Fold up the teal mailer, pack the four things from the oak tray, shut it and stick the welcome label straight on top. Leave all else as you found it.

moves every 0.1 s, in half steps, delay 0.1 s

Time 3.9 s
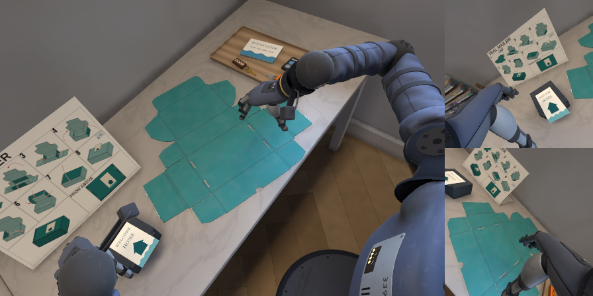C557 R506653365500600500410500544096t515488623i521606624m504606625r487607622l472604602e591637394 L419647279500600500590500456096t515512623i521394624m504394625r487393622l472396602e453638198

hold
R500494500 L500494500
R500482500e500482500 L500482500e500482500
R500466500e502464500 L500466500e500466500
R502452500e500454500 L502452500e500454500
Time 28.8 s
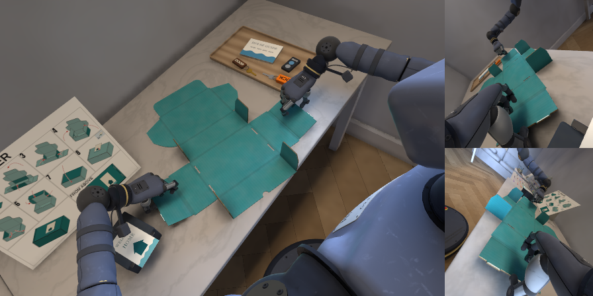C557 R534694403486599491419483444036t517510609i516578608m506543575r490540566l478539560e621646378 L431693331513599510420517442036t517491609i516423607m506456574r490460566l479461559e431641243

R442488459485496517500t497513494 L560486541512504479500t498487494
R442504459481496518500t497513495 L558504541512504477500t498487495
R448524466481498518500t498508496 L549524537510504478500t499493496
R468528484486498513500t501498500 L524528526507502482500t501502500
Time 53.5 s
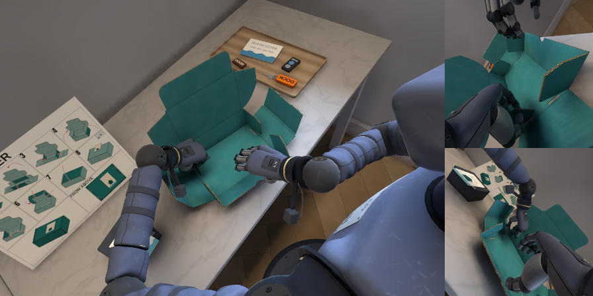C557 R497674338479593532413468537065t515507624i521586625m504587625r488587622l472589609e587672357 L454693357487597519416499446000t517465607i519451608m507454560r490457556l478458551e433644259

hold
R495524505500500502500 L494530501
R495544505503502505500 L498532498
R497552505506504507500 L501534496
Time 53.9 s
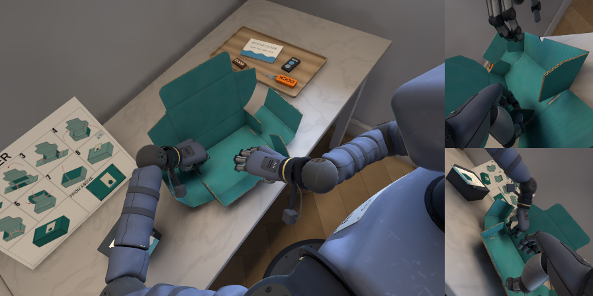C557 R497677338478592532414466537065t515507624i521586625m504587625r488587622l472589609e588673357 L454693357487597519416499446000t517465607i519451608m507454560r490457556l478458551e433644259

R493550508506502509500 L501536494
R485548517 L499540496
R478544531e508494511 L498542500
R474522534496502499500e493490518 L496540503
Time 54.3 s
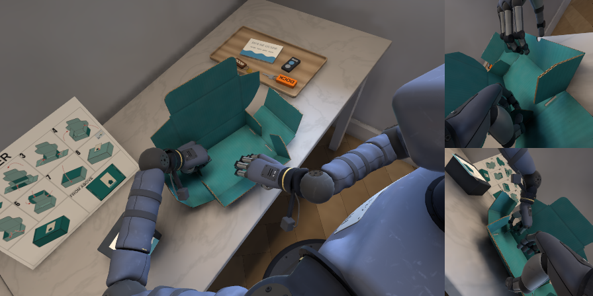C557 R495687340474590536416461537065t515507624i521586625m504587625r488587622l472589609e595674355 L455694355486597520416499446000t516465607i519451608m507454560r490457556l478458551e434645258

R478502531493502495500
R479490527490500492500
R479488529485500489500t499501500 L492536502497502495500
R479488529483500489500 L494536501507502503500
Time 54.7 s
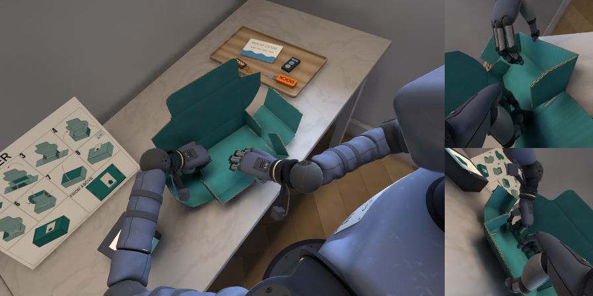C557 R492687345478592531415466540066t516506624i521586625m504587625r488587622l472589609e592672358 L455695355486597520416499445000t516465607i519451608m507454559r490457556l478458551e434645258

R479490527483500489500t499502500 L494536501519502510500
R479494529483498489500 L494536499525502513500
R479496529483500489500t499503500 L496534499528502517500
R479498529485500489500t498504500 L496534499526502517500
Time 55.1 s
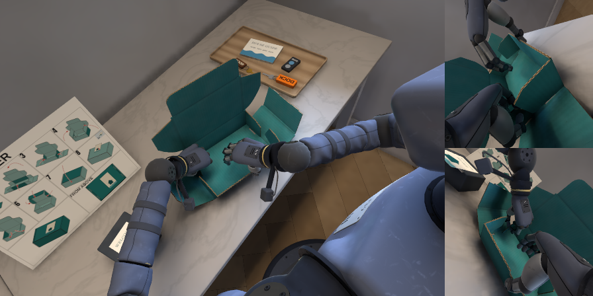C557 R489685350486597520412478543067t516505624i521586625m504587625r488587622l472589609e588669361 L455695356477590536416500445000t518465607i520451606m506454560r490457556l478458551e434647252

R479500527488500490500 L498532498524502515500i504516487
R486500519491500494500t498505500 L498532498516502509500
R492502512t498506501 L498530498507502503500
hold
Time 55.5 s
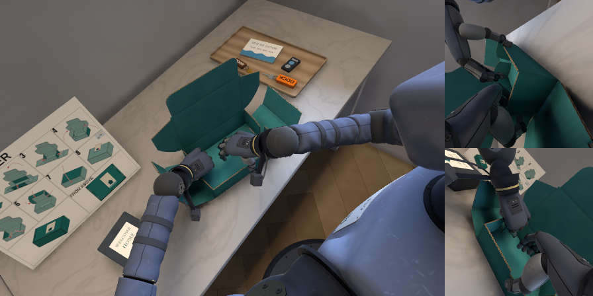C557 R486685353491599512411487545067t515504624i521586625m504587625r488587622l472589609e584667364 L454695357468581550416500445000t518465607i520451606m506454561r490457556l478458551e435648245

R495502505t498507500 L498530498498502500500
Rt498507500
hold
Rt499507500
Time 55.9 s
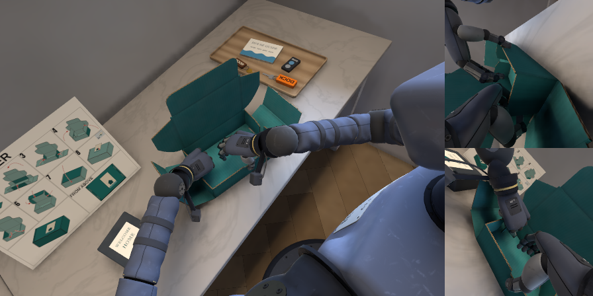C557 R486685353491599512412487545066t514506625i521586625m504587625r488587622l472589609e583667364 L454695357468580550416500446000t518465607i520451606m506454561r490457556l478458551e435649244

L498528498500502500500
L500522500505502503500
Rt500507500 L500518502514500509500
L500518502524500515500
Rt500508500 L502518500530502518500
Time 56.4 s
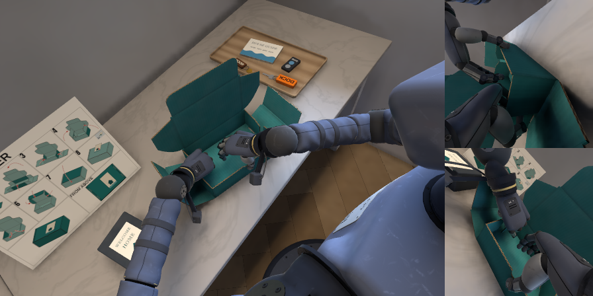C557 R486685354491599512411487545066t514506625i521586625m504587625r488587622l472589609e583667364 L454695357465577554416500445000t518465607i520451606m506454561r490457556l478458551e436649243

L502516500526502517500
Rt501507500 L502516500519502512500
L502516500512502508500
hold
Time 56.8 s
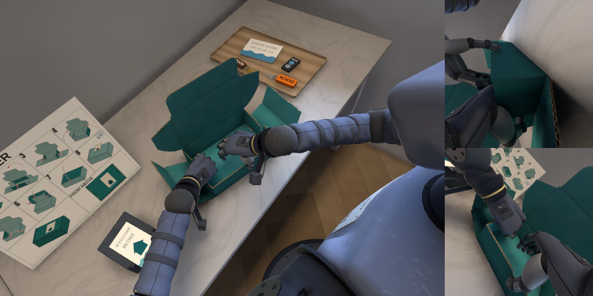C557 R486685354491599512411487545064t514507625i521586625m504587625r488587622l472589609e583667364 L454694357457561567416500446000t519465607i520451607m506454561r490457556l478458551e439653237

hold
L502516500507500503500
Rt501506499 L502516500511500506500
hold
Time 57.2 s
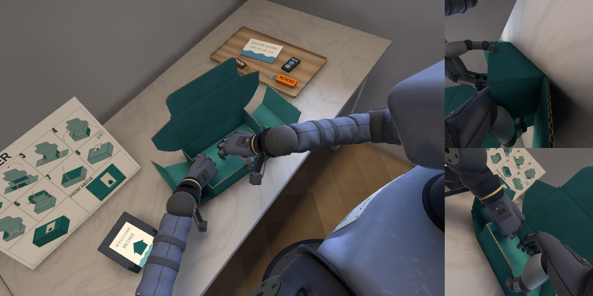C557 R486685354491599512411487545064t515508625i521586625m504587625r488587622l472589609e583667364 L454694357455558569416500446000t519465607i520451607m506454561r490457556l478458551e440654236

hold
Rt501505500 L500516498505502503500
hold
Rt501504500
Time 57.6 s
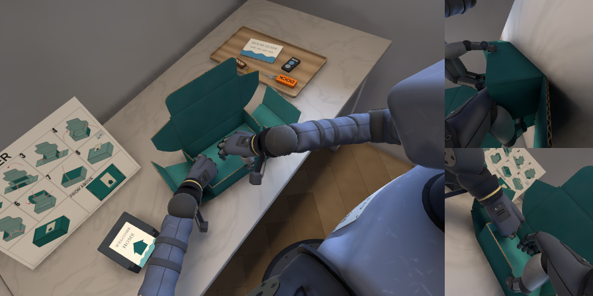C557 R486685354491599512411487545064t515508624i521586625m504587625r488587622l472589609e583667364 L454694357455556569416500446000t519465608i520451607m506454561r490457556l478458551e441655235

R500498500
R505484495t500504501
R514466491500494498500
R527446501494470499500t499502501e525468542
